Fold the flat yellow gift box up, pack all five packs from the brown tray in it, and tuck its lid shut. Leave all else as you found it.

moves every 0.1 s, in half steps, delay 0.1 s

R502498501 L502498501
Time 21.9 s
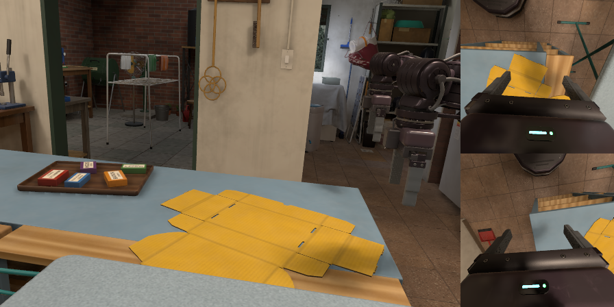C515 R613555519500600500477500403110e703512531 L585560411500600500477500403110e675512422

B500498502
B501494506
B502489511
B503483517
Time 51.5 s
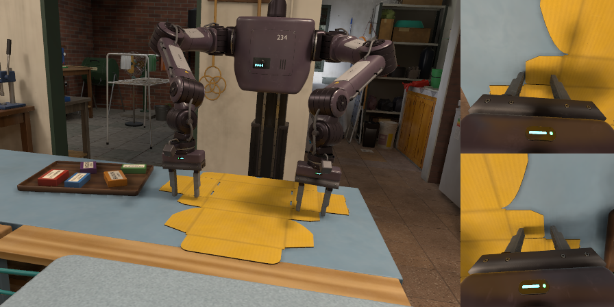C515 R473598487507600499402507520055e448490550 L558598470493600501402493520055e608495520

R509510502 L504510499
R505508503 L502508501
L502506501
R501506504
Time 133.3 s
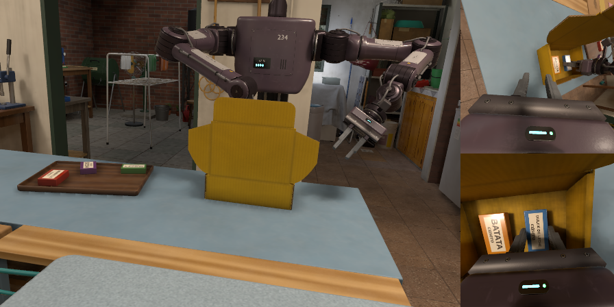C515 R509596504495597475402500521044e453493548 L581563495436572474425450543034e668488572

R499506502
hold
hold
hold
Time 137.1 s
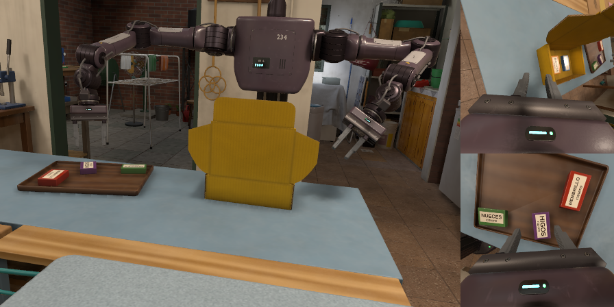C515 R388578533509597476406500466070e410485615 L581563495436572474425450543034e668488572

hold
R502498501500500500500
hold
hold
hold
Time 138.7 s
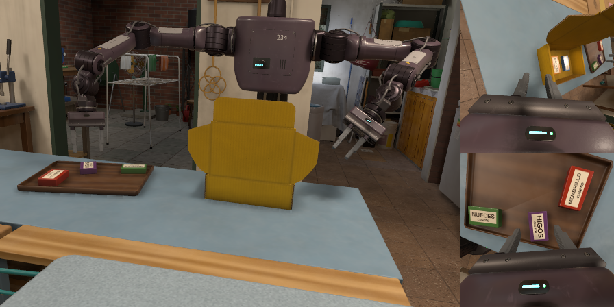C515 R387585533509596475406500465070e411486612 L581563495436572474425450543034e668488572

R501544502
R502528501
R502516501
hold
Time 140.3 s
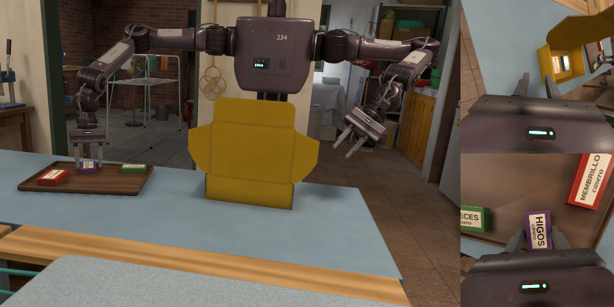C515 R387597533509597476406500465058e411489607 L581563495436572474425450543034e668488572

hold
R502498501498500501497
hold
R501498502500500500497
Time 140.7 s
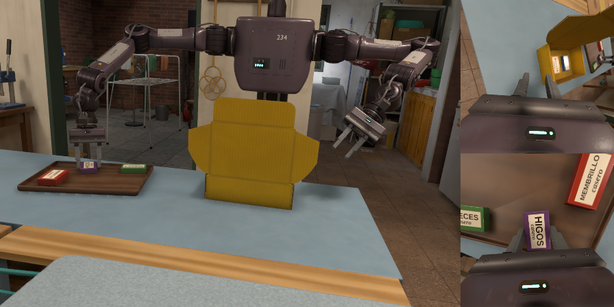C515 R387597533509597475406500465052e411489607 L581563495436572474425450543034e668488572

hold
R502498501500500500497
hold
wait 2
R501488502
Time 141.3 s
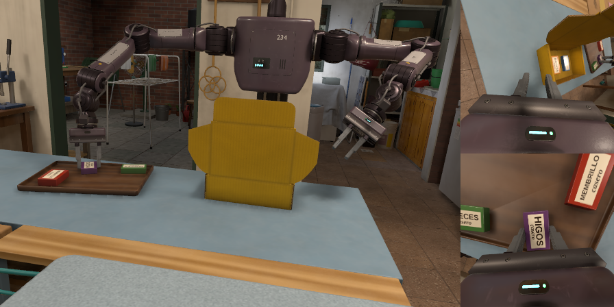C515 R387597533509597475406500465049e411489607 L581563495436572474425450543034e668488572

R502478501
R506464500
R513452501500502500500
R529448498500504500500
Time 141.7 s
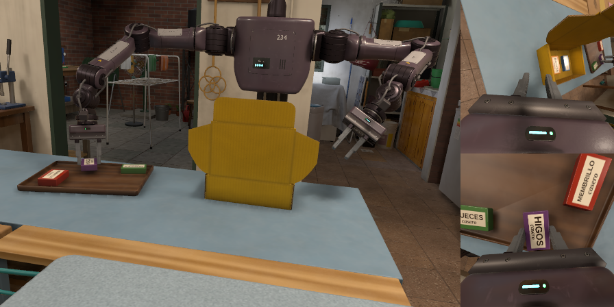C515 R387593533509596475406500465049e411488609 L581563495436572474425450543034e668488572

R548452495500504500500
R572462490500508500500
R591472485500510500500
R601478484500510500500
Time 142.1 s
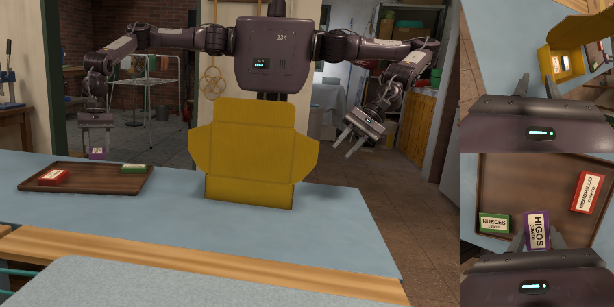C515 R397583531508596475405500469049e410486616 L581563495436572474425450543034e668488572

R605480483500512500500
R605482483500512500500
R608482484500510500500
R608480484499510498500
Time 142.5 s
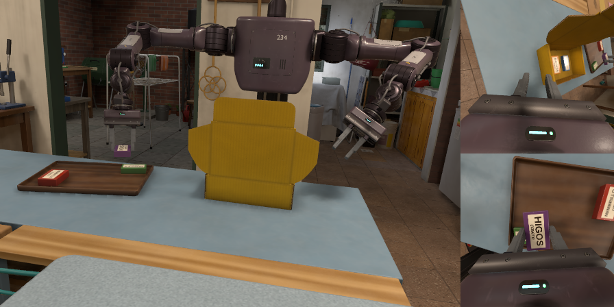C515 R420579527505597474403499478049e410486615 L581563495436572474425450543034e668488572

R606480485499512498500
R605482483500512500500
R605482483500512500500e514484425
R605484483499512498500
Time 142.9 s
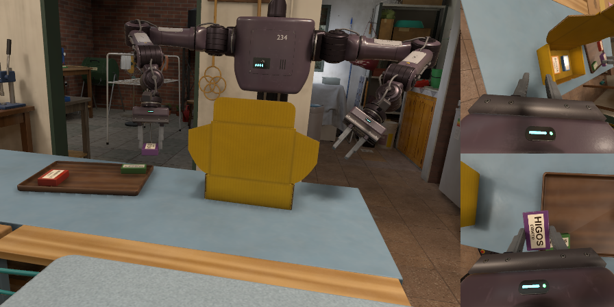C515 R443575523503596474401499486049e411485605 L581563495436572474425450543034e668488572

R605486481499512498500
R607494480502512499500
R606496476500512500500
R606500476500512500500
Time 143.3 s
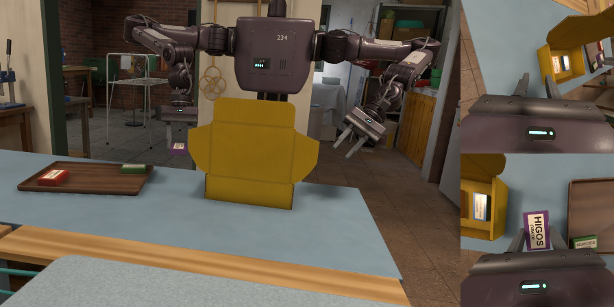C515 R466572518501597474400500495049e417482586 L581563495436572474425450543034e668488572

R604502477500512500500e565498405
R604500477499512498500e574498409
R604502477499512498500e582504415
R604502477500510500500e590510421
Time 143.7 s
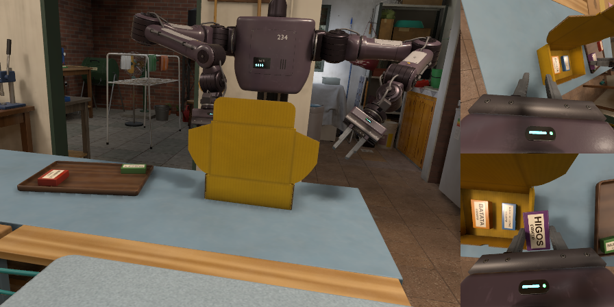C515 R490573512499597474400500504049e430482565 L581563495436572474425450543034e668488572

R604500477498510501500e594510430
R604502477498512499500e599506439
R602502478499512498500e610490446
R590500479500510500500e599484462
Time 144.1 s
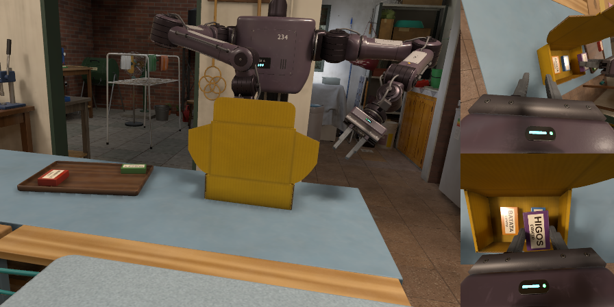C515 R513574506496597474401500513049e450484549 L581563495436572474425450543034e668488572

R576500483500508500500
R553500489500506500500
R534498495499504498500
R512498499
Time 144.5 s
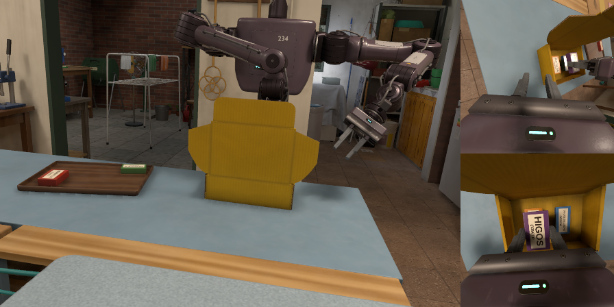C515 R530574501494597475402499520049e469482542 L582563495436572474425449543034e668489573

R501498502
R499498502498500501500
hold
hold
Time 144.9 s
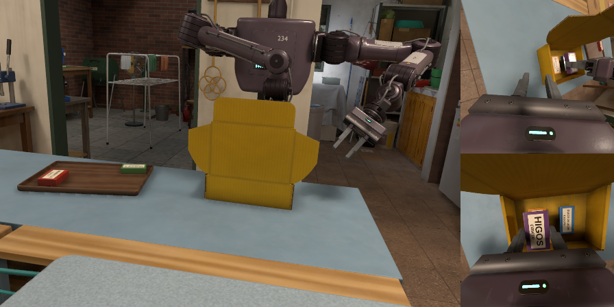C515 R532574501495597475402500521049e471483542 L581563495436572474425450543034e668489573

hold
hold
R494498502
hold
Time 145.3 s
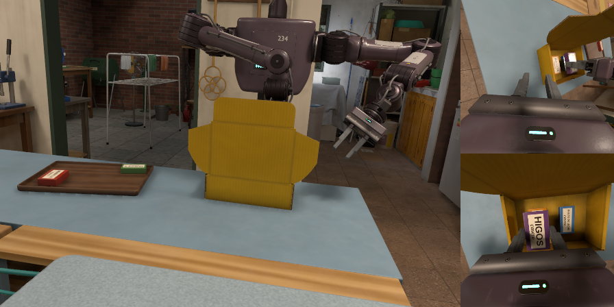C515 R532574501495596474402500520049e471483542 L581563495436572474425450543034e668489573

hold
R497498503
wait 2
R498514501
R499534496
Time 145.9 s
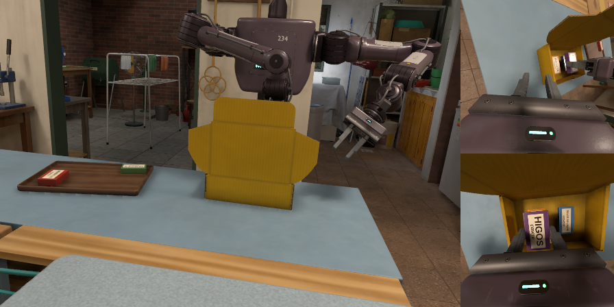C515 R532574500495596474402500520049e470483542 L581563495436572474425450543034e668489573

R499554496
R499562498
R498556501
R499540502
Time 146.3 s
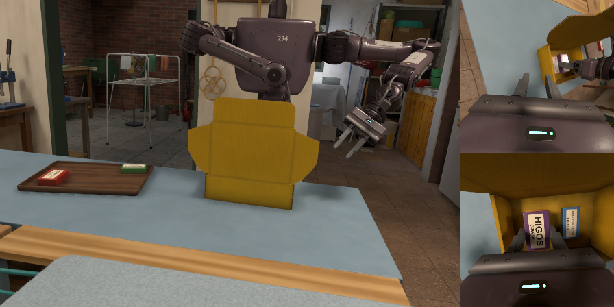C515 R532585499494597475402500520049e472489542 L581563495436572474425450543034e668489573

R499522502
R499512502499500498514
hold
R499500502
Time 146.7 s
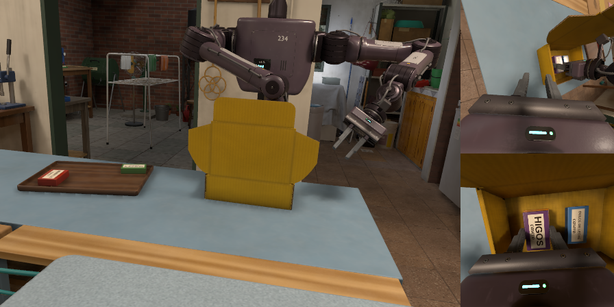C515 R532592499495597474402500520049e473493542 L581563495436572474425450543034e668489573

hold
hold
hold
hold
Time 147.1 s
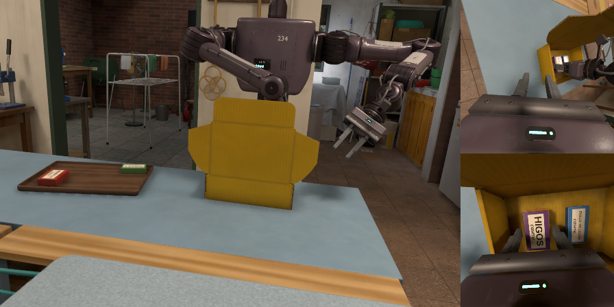C515 R532592499495597474402500520063e473493542 L581563495436572474425450543034e668489573

hold
R499486502
R497470503
R495450504500502500500
R489436505500504500507
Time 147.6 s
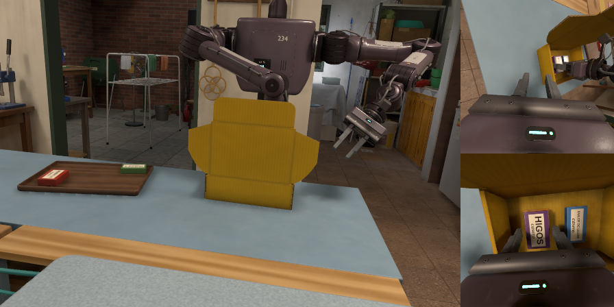C515 R531589499495596474402500520063e472491542 L581563495436572474425450543034e668489573

R472434510500508500500
R452444514500514500500e465462508
R427462521502522499500e452450515
R410480525502528499500e443464520
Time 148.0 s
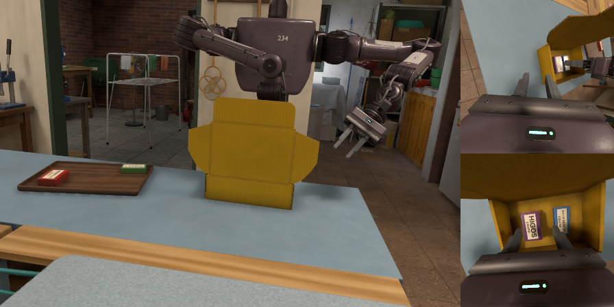C515 R526576501493596474404500527065e466483543 L581563495436572474425449543034e668488572

R398492529500532500500e433480527
R394494528500534500500e438476530 L499498502500500500500
R392498530501534502500e439478534
R393496532501534502500e433486542
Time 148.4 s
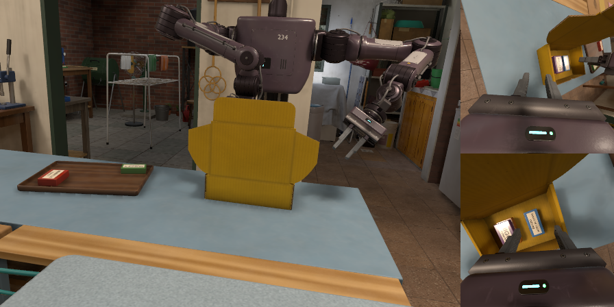C515 R504573507488597477413501548070e451476550 L581563495436572474425449543034e668488572

R393496532500534500500 L499498502
R394496530500534500500
R392498530500532500500
R393498532502532499500
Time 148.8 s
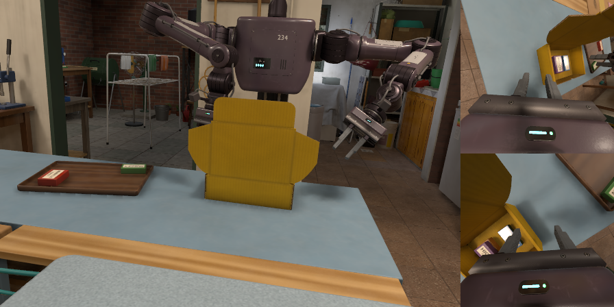C515 R481573513482597481428501569070e436475560 L581563495436572474425449543034e668488572

R395500534502534501500e448502558
R396504538501534502500e454502559
R399506539498532501500e456506564
R400510543500532500500
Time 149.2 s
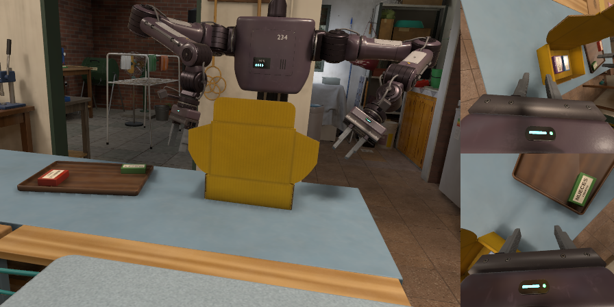C515 R458573521478597487448500585070e423475575 L581563495436572474425449543034e668488572

R401512547500534500500
R402514544500534500500
R411512540501528502500
R427510535501524502500
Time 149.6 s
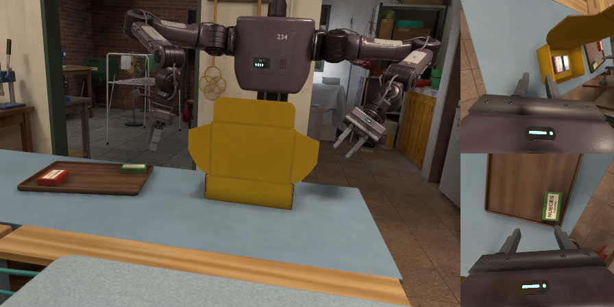C515 R436576530476597492471501596070e415479591 L581563496436572474425449543034e668488572

R449506527500518500500
R468504517500512500500
R484500509
hold
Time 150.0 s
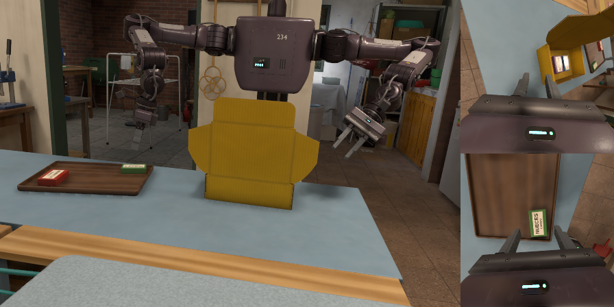C515 R424578536475597496485500599070e412481600 L581563496436572474425449543034e668488572

hold
hold
L501498502
hold
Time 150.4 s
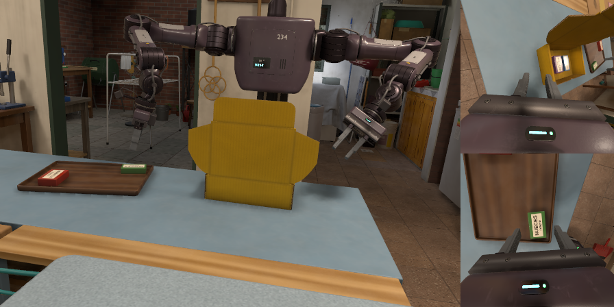C515 R424577536475597496485500599070e412481600 L581563495436572474425449543034e668488572

R502500501
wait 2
R501498502
hold
R501500502500500500497
R500514500
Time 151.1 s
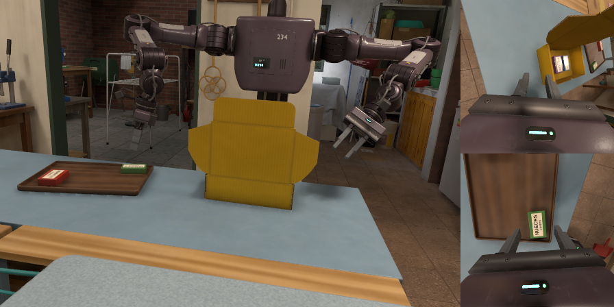C515 R424578536475597496485500599070e412481600 L581563495436572474425449543034e668488572

R499534496
R499552496
R499562498500500500496
R500554500
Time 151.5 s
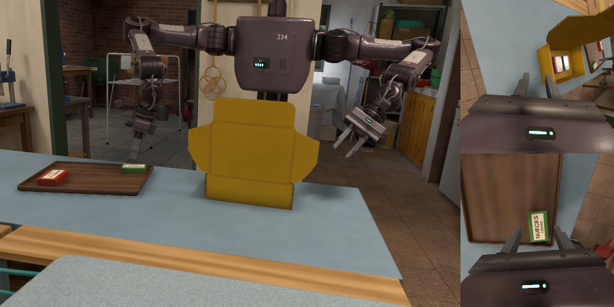C515 R424586536475597497485500599063e413483597 L581563495436572474425449543034e668488572

R501540502498500501500
R502522499
R503510497e500514494
R501506496
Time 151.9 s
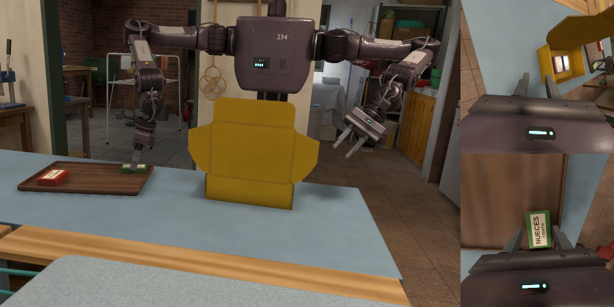C515 R424594535474597496485500599063e414486593 L581563495436572474425449543034e668488572

R499508496
R501508496
R502508499
R501504502
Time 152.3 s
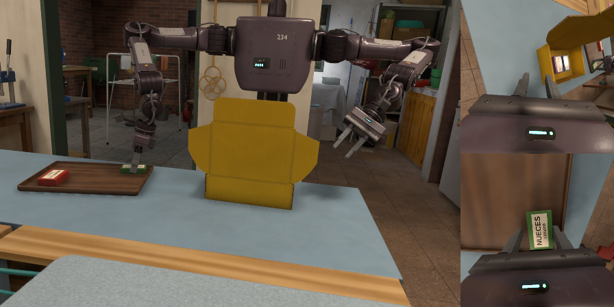C515 R424596534474597496486500599063e414488592 L581563495436572474425449543034e668488572

hold
R499498502500500500497
hold
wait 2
R501500502500500500497
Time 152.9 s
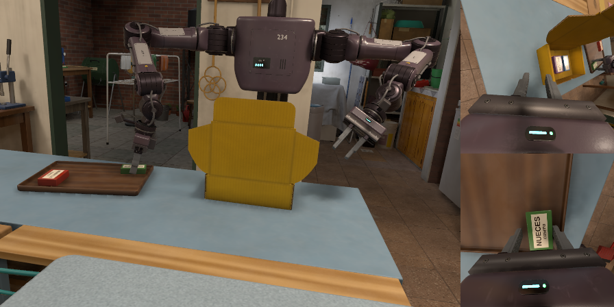C515 R424597534474597496486500599060e414488592 L581563495436572474425449543034e668488572

hold
R501498502500500500497
hold
R501498502500500500497
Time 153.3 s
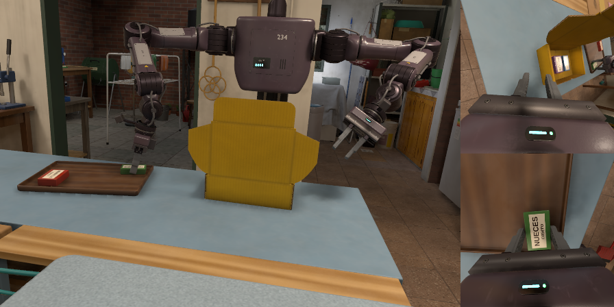C515 R424597534474597497486500599054e414488592 L581563495436572474425449543034e668488572

hold
R501500502500500500497
hold
R501500502500500500497
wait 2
R501490502
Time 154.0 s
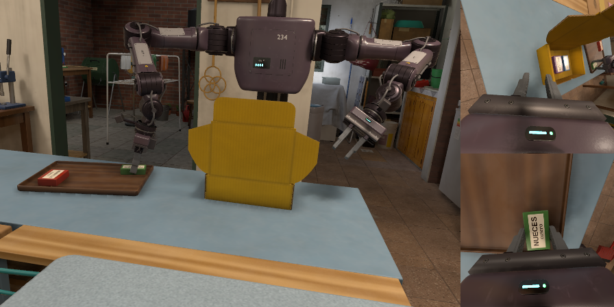C515 R424597534474597497486500599049e414488592 L581563495436572474425449543034e668488572

R501480502
R502464499
R508452500500496500500
R525446493500490500500
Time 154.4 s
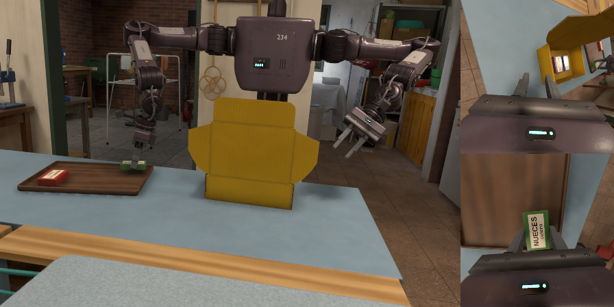C515 R424591534475597496485500599049e414487593 L581563495436572474425449543034e668488572

R542448486500484500500
R560454477500476500500
R577462470500468500500e517478458
R585468470500464500500
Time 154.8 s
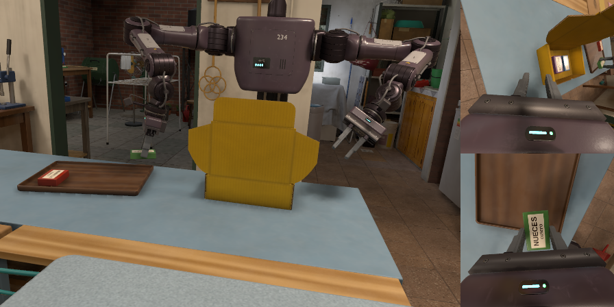C515 R435581529476597492470500595049e414484592 L581563495436572474425449543034e668488572

R589470469500464500500
R591472468500464500500
R591474470500462500500e537480440
R592482472500462500500e545470438
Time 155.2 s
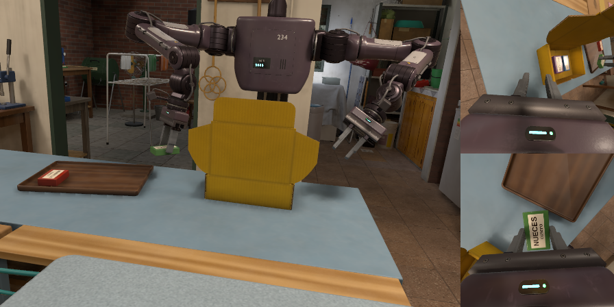C515 R455574522478597486445500583049e420480580 L581563495436572474425449543034e668488572

R590490473500464500500e549472438
R590496473500464500500
R591500476500462500500
R593504476499462498500
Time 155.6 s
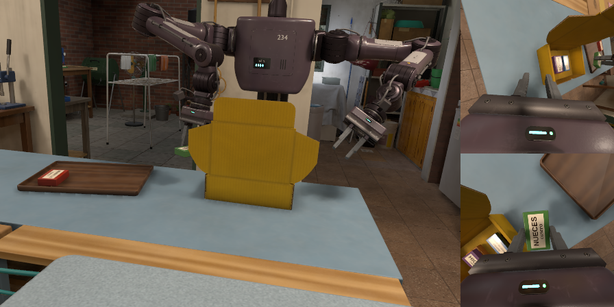C515 R475573515482597481424499564049e430475567 L581563495436572474425449543034e668488572

R591504476499462498500
R591502476499464498500
R590504479499464498500e559500458
R582502481498468501500
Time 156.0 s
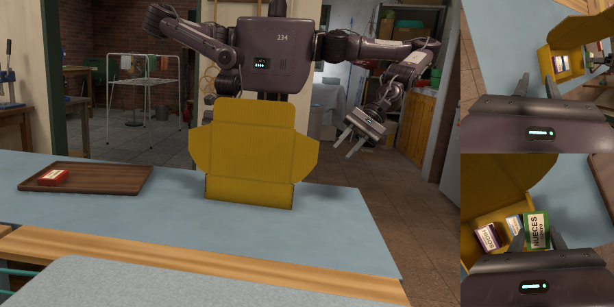C515 R495574509490597477409500540049e441476556 L581563495436572474425449543034e668488572

R568500483498472501500
R547500489499480498500
R527500494499488498500
R512500499500494500500
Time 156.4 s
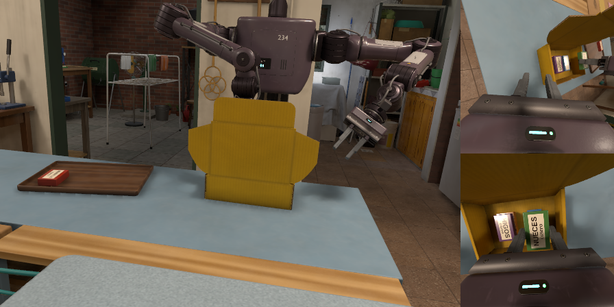C515 R509574505494597475403500523049e451476550 L581563495436572474425449543034e668488572

R502500501500498500500
hold
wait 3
R497498503
R495498504
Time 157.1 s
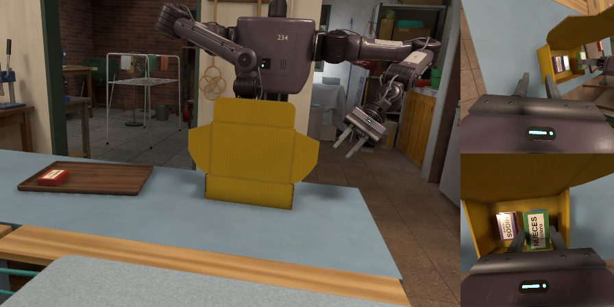C515 R510575505494597475402499521049e452476549 L581563495436572474425449543034e668488572

hold
hold
hold
R500514500
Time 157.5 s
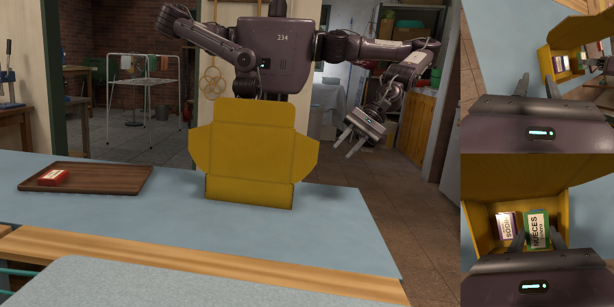C515 R509575505494597475402500521049e452476549 L581563495436572474425449543034e668488572

R499534498
R498554499499500498500
R498564499
R498556501
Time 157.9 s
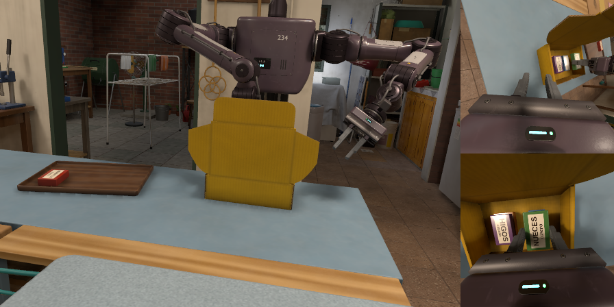C515 R509584504495597475402500521049e453481548 L581563495436572474425449543034e668488572

R501540502
R499524502
R497514503498500501514
hold
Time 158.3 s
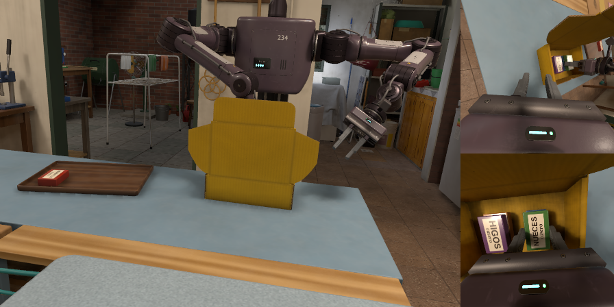C515 R509592504495597475402500521049e454486547 L581563495436572474425449543034e668488572

hold
hold
hold
hold
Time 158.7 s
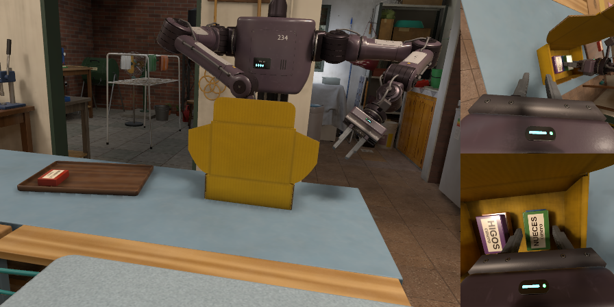C515 R509593504495596474402500521063e454487547 L581563495436572474425449543034e668488572

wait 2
R499484502
R499468502e500478500
R497450503
R487436506500498500512
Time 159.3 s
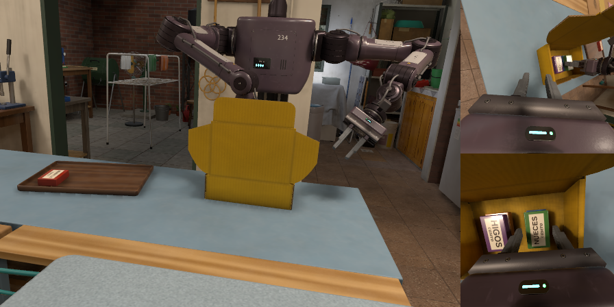C515 R510589504495596474402500521063e454485547 L581563495436572474425449543034e668488572

R470434511
R450442516498498501500
R425460523498498501500
R406478529498496501500
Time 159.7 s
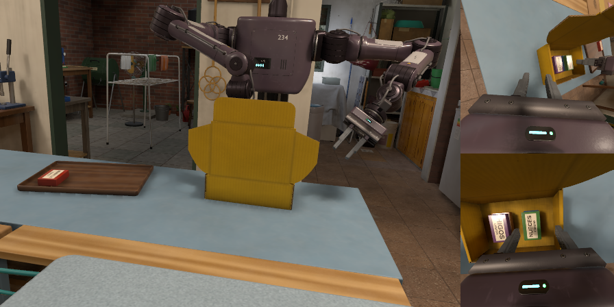C515 R504576506495596473402500520075e446477552 L581563495436572474425449543034e668488572

R397490531498494501500e418488571
R395496534496496501500e421492580
R393496534496496499500e425500590
R392496530496496499500
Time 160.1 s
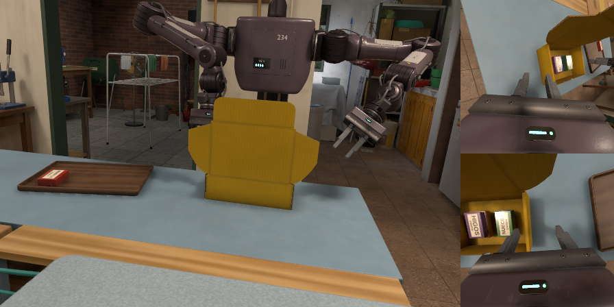C515 R482573512495596471401500516075e429474568 L581563495436572474425449543034e668488572

R392498522496496501500
R392502516498494501500e453530592
R390502502496494501500e464528587
R388504494496496501500e476524571
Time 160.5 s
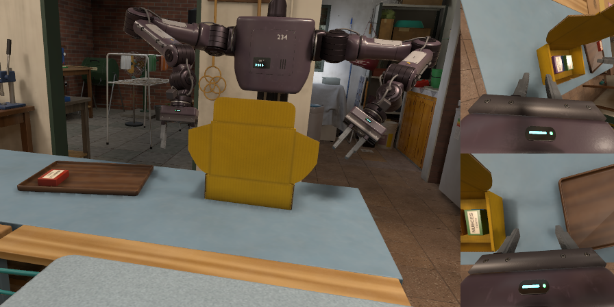C515 R459572518497595469401501512075e415477591 L581563495436572474425449543034e668488572

R390504487496496501500e486518552
R391504483496496501500e491516540
R389506483496496501500e494518529
R391506483496494501500e497512518
